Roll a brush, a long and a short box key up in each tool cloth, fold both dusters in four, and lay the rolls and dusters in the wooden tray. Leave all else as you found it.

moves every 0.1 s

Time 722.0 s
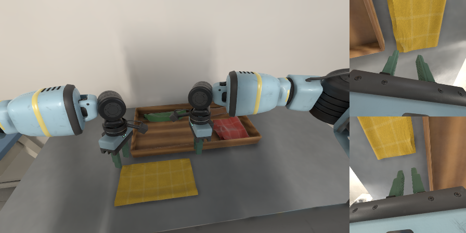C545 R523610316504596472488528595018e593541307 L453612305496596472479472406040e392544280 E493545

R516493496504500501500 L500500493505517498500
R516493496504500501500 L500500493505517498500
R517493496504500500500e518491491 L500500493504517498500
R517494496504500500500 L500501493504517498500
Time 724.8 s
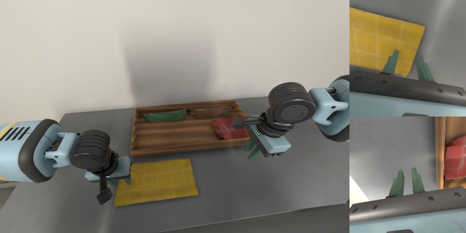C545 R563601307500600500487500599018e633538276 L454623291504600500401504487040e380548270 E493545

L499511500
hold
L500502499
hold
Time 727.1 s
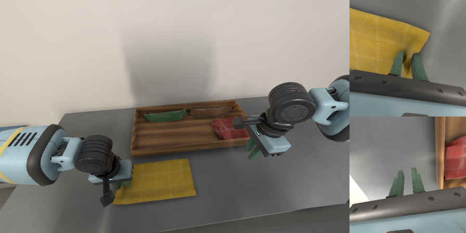C545 R563601307500600500487500599018e633538276 L454627292504600501401504487021e381551271 E493545

L498504500499500501495
hold
L498504500500500501495
hold
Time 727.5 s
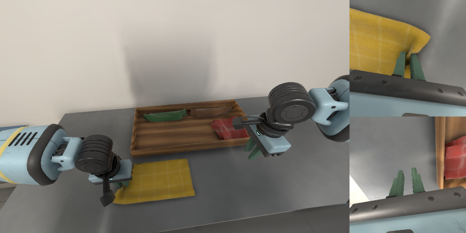C545 R563601307500600500487500599018e633538276 L454627292504600501401504488012e381551271 E493545

L498504499499500501497
hold
L498503499500500500497
L498504499
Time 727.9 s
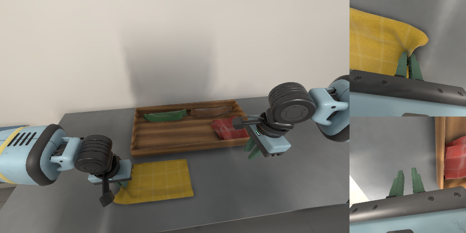C545 R563601307500600500487500599018e633538276 L454627291505600501401505488006e381551270 E493545

L499504499499500501497
L499504500499500501500
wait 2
L499503500
L499503500500499500505
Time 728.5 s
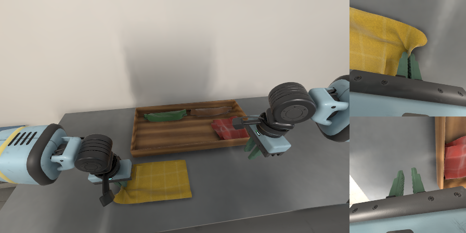C545 R563601307500600500487500599018e633538276 L454627292504600500401504488003e381551271 E493545

hold
L500504500
hold
hold
hold
hold
L499503500
hold
hold
L500504500
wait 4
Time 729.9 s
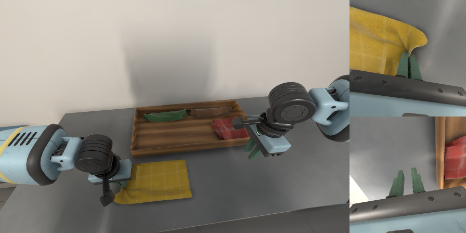C545 R563601307500600500487500599018e633538276 L454627292504600501401504487004e381551271 E493545

L501497500
L502493500500500501500
L503487500500500502500
L505482500499500503500
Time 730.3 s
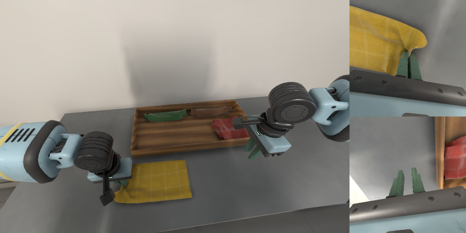C545 R563600307500600500487500599018e633538275 L455622291502600500401502487003e382550271 E493545

L507479500499500503500
L508480501499500503500
L510481501499500504500
L512482501500500505500
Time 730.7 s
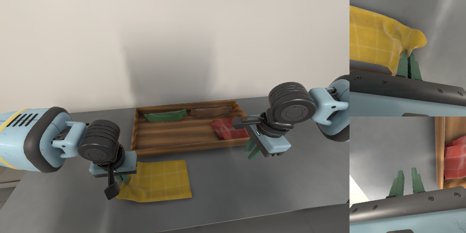C545 R563600307500600500487500599018e633538276 L459614292497600499401497487003e386545276 E493545

L514484501500501505500
L515485502499500504500
L516487502499500504500
L517488502500500505500e524488514
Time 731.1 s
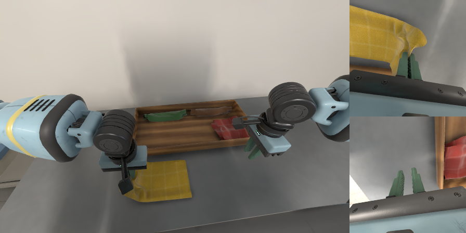C545 R563600307500600500487500599018e633538276 L466607292490599498401490488003e395540282 E493545

L518491501500500506500e528489515
L520493501499500505500e529492514
L520496502499500505500
L520496502499500505500
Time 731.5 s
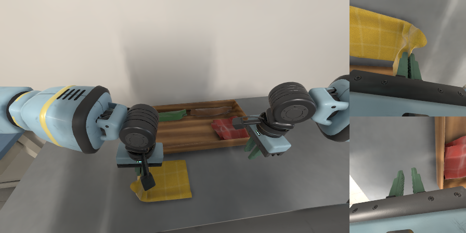C545 R563600307500600500487500599018e633538276 L474604293482598497402482488003e408537288 E493545

L520499501500500505500
L521501502500500505500
L521503502500500505500
L521505501499500505500
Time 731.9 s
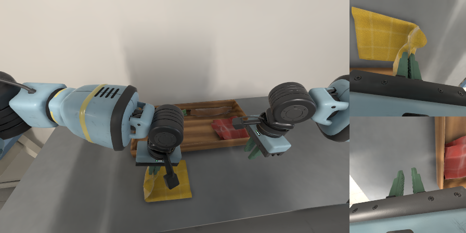C545 R563600307500600500487500599018e633538276 L484605294474597497404474488003e421537293 E493545

L520507501499500505500
L519507501500500504500
L515505501500500503500
L510504501500500503500
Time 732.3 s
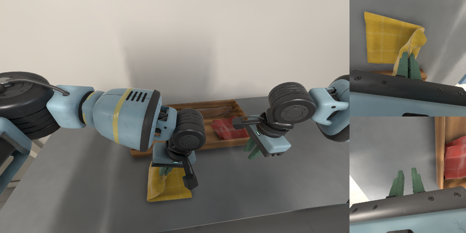C545 R563600307500600500487500599018e633538276 L491607295468595495406468488003e433539295 E493545

L505502501
L502501500
hold
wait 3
L502501501500500501500
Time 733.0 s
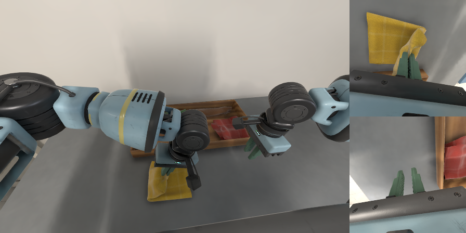C545 R563600307500600500487500599018e633538276 L492608295467594496406467488003e435539295 E493545

L505503501500500502500
L509505501499500503500
L512507501499500504500e520502500
L512508501500500504500
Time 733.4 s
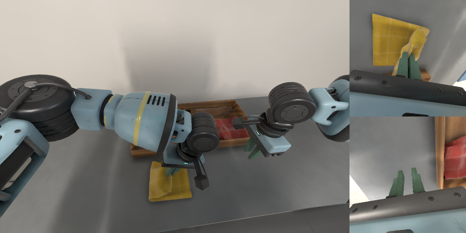C545 R563600307500600500487500599018e633538276 L496610295463593495408462488003e442540295 E493545

L512507502500501504500
L511508502500501504500
L511509501500500503500
L510510501500500503500
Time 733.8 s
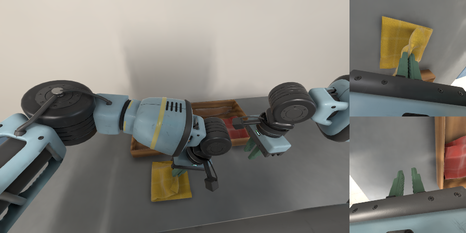C545 R563601307500600500487500599018e633538276 L501614296458590494410457489003e450543295 E493545

L509511501500500503500
L508511501500500503500
L508511501500500503500
L507509501500500503500
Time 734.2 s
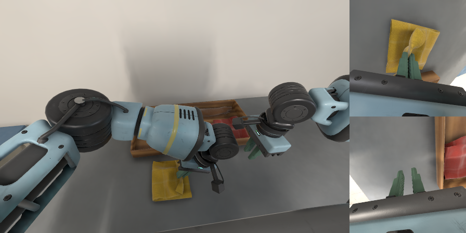C545 R563601307500600500487500599018e633538276 L505619297453588494413453489003e457547294 E493545

L504507501500500502500
L502503500
hold
L500500500
hold
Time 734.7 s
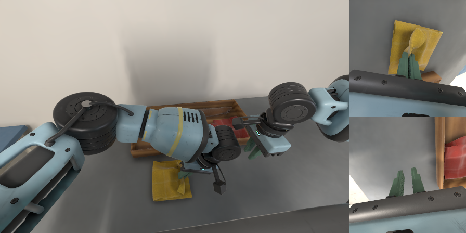C545 R563600307500600500487500599018e633538276 L505620297452588494413452489003e459548293 E493545

L500500500500500500537
hold
hold
hold
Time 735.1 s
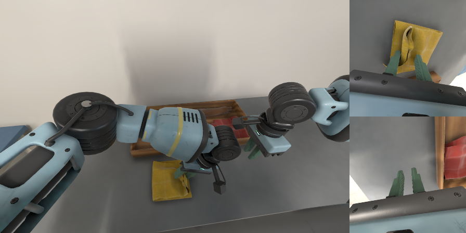C545 R563601307500600500487500599018e633538276 L505620297452588494413452489039e459548293 E493545

hold
hold
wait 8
L504501500500500498500
L508501501500500496500
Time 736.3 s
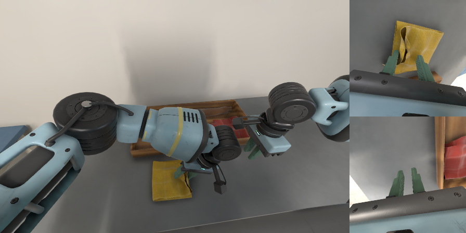C545 R563601307500600500487500599018e633538276 L507620297454589494412454489040e459548293 E493545

L512501502500500493500
L515501502501500491500
L515501501501500490500e496498501
L514501501501500490500
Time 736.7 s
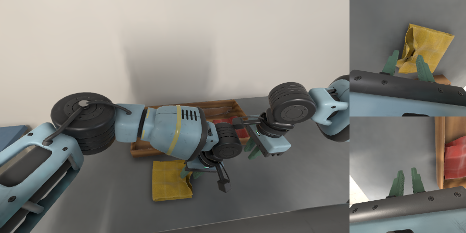C545 R563601307500600500487500599018e633538276 L513621298466594495407466488040e458548293 E493545

L513500502501499490500
L512499501501499490500
L510494501501500492500
L506489500501499494500
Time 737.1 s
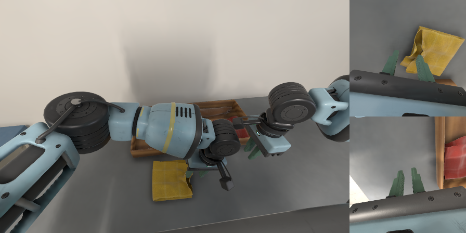C545 R563601307500600500487500599018e633538276 L518619298479598497403479487040e455548294 E493545

L503485500501498495500
L501483499
L500483499500499498500
L501484499500499497500
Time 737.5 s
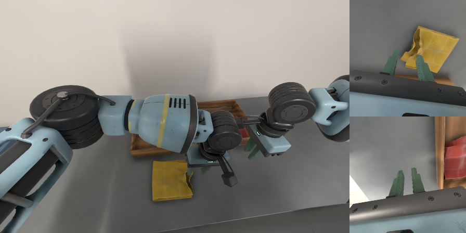C545 R563601307500600500487500599018e633538276 L518612298484599497403484485040e452545295 E493545

L500487500500499498500
L500490499500499499500
hold
hold
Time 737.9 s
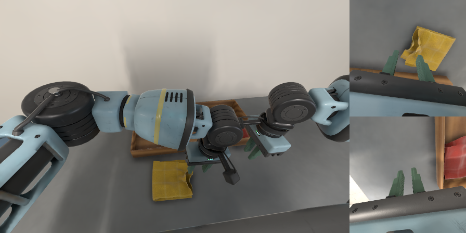C545 R563601307500600500487500599018e633538276 L518608297486599497402485484040e451543295 E493545

L500500501
hold
R500500500500500500526 L499500500500499499504
R498500499 L496499498500496499500e494496501
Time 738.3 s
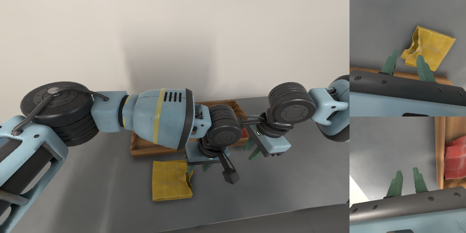C545 R563601307500600500487500599032e633538276 L518608298487599497403486482044e450543295 E493545

R495501497 L492499497500493499500
R492502495 L487498496501489498500
R490502494501500501500 L483497495501484497500
R489502493 L481497494500483496500
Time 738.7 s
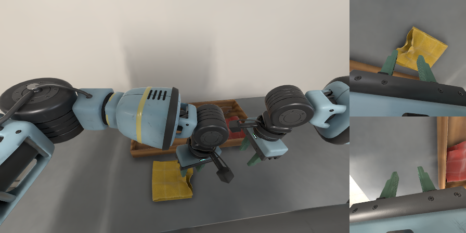C545 R560601305499600501487499599044e632538277 L512607295491599496407490464044e443542295 E493545

R489502493500500502500 L481498493500483496500
R489503494 L481498493500483497500
R489503494500500501500 L482498494500483497500
R488502494501500501500 L482499494500483497500e475497497
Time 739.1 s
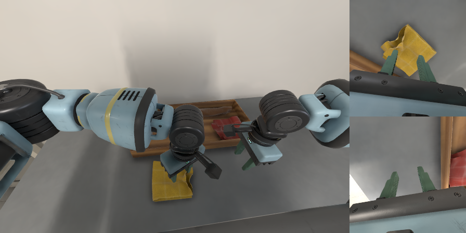C545 R555602302498600501487499599044e630538280 L504606292498600495420495441044e430542295 E493545

R486503493501500501500 L483500493500483497500
R483504492500500502500 L485500494501483498500
R480505491500500502500 L488501495501483498500
R478505491e485497517 L489502495501483498500
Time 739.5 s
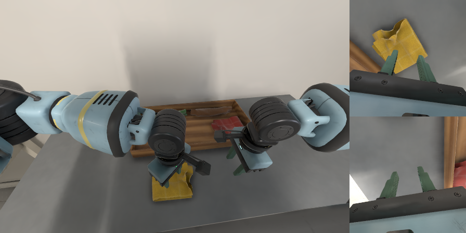C545 R547604299495600502487498599044e626538285 L497606290503600497438499422044e421542293 E493545

R476505491500500501500e481497519 L489502495501482498500
R476505492501500502500e482500517 L489502495501483498500
R476506492e480502518 L489503494501483498500
R477506491500500502500e479502517 L490503494501483498500
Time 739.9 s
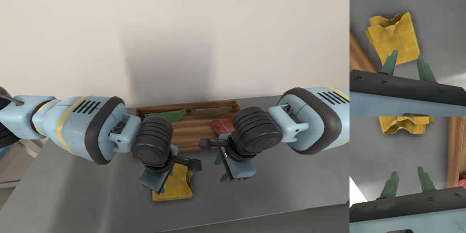C545 R536607295493600503487497599044e617538293 L493608287506600500461502408044e414542291 E493545

R476505491500500502500 L490503495501483498500
R476504492 L490503496501483498500
R477506492500500502500 L491504495501483498500
R477507492501500502500 L492504496501483498500
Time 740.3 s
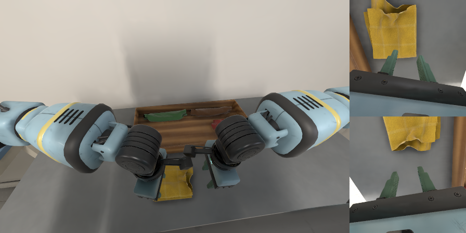C545 R526609291490599503488496599044e607539300 L489609285509600504486505401044e409544289 E493545

R477509491501500502500 L493505496501483498500
R473515490501499502500 L493512494501485498500
R471519489502499502500 L494519492502487498500e495510497
R475519490 L496519493502490499500
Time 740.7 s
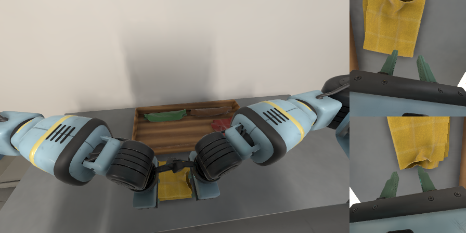C545 R514616286488599505487493599044e594545306 L486615283511599508508508401044e405548288 E493545

R482514493501500501500 L499514496501493499500
R491508496 L501508498
L501502500500499500500
hold
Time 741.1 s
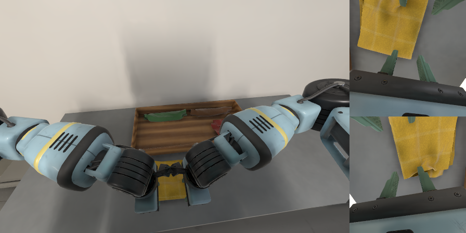C545 R510619285488599506487492599044e588548309 L486618282511599509513508401044e405550288 E493545

hold
R499503500500500501500 L500503500501500499500
R498507500501500502500 L500506501502500499500
R497511501502500503500 L500510502502500498500
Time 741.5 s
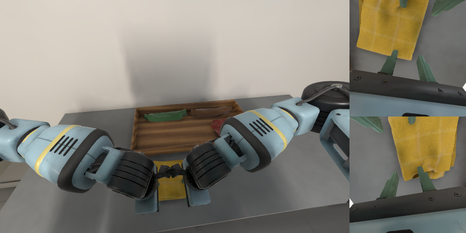C545 R510621285485599507487491599044e588549308 L486620282512599511513510401044e405551287 E493545

R496512501502500504500 L500512503503501497500
R496511501502500504500e501507500 L500511503503501497500
R497508501 L501508501502500498500
R499504500501500501500 L500504500
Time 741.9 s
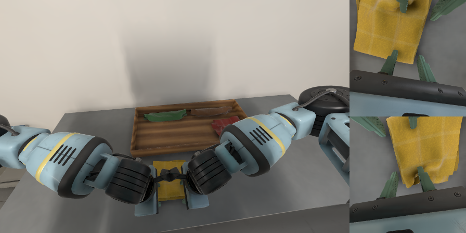C545 R509625285481598509487488598044e589552308 L486624283516598514513512402044e403555286 E493545

hold
hold
hold
L500501500
R499501500 L501502501
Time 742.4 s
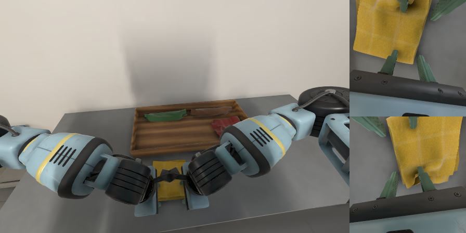C545 R509625285481598510487488598044e589553308 L486624283516598514513512402044e403555286 E493545

R499503500 L501503501
R500503501 L500503500
R500503501 L500503500
R499503500 L501503501
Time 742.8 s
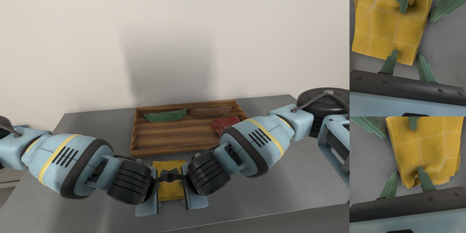C545 R508626285481598510487488598044e588553308 L486626283516598514513512402044e403556286 E493545

R499503500 L501503501
L501504501
hold
hold
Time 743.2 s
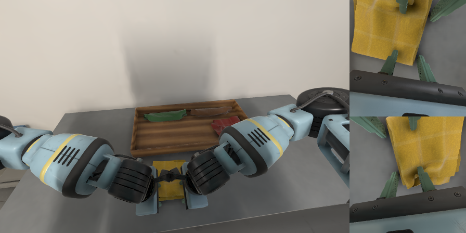C545 R508626286481598509487488598043e588553308 L486626283515598514513512401044e403556286 E493545

L501503501
R499503500498500500500 L501503501499500499500
R499503500497500500500 L501503501498500499500
R499503500498500500500 L501503500498500499500
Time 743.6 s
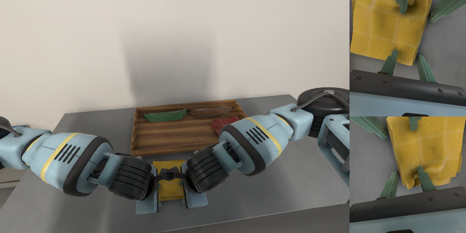C545 R508627285482598507487491599044e588553308 L486626283516598511512509401044e403556286 E493545

R500502500498500500500
hold
L501502500500499500500
R500503500
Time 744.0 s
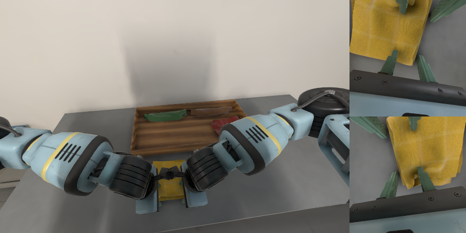C545 R508627285482598506487492599044e589553308 L486626283516598510513508401044e403556286 E493545

hold
hold
R500503501500500500496 L501502501500500499496
R499503503 L501502503
R499502504500500501496 L500502505500500500496
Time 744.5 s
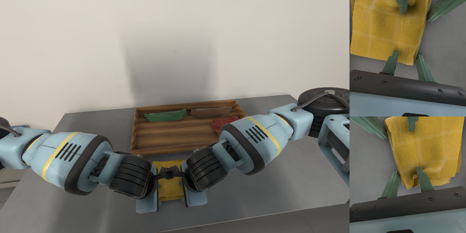C545 R508627286482598507487491599037e589553308 L486626284516598510513508401037e403556286 E493545

R499502504500500501496 L500502506
R499503505500500500496 L499502507501499500496
R499503505500500500496 L499502507
R500503505500500500496 L499502507501500500496
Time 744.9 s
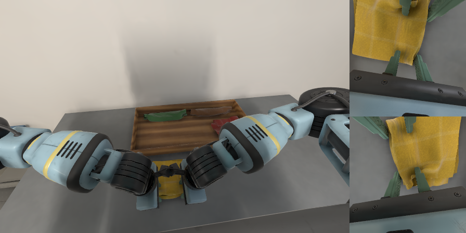C545 R508627288481598507487490599029e589553308 L486626285516598510513507401030e403556286 E493545

R500503505500500500496 L499503507
R500503505500500500496 L499503507501500500496
R500503506500500500496 L499503508
R500503505500500500496 L499503507501499500496
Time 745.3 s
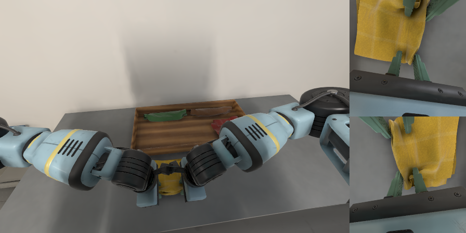C545 R508626290481598508487490599021e589553308 L486626287516598510513508401023e402556286 E493545

R500503504500500500496
R500503502500500500496 L500502502500500500496
R500503501500501500496
R500503501499501500496 L500503500500500500496
